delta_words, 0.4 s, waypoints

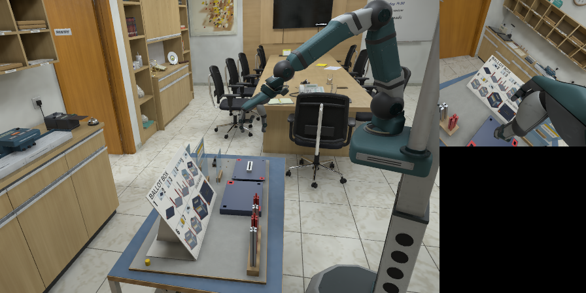R 103 392 1020, -2 99 -12, -100 -1 4, 43, tips 15 4 125, 15 80 126, 6 44 75. Base. Camera 807, -2 41 91, 100 4 0

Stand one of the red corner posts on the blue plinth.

R left 7 down 91 near 51 tipnear 7 cw 4 tipleft 1 close 16t500514500i500494500m500500500 B500500500
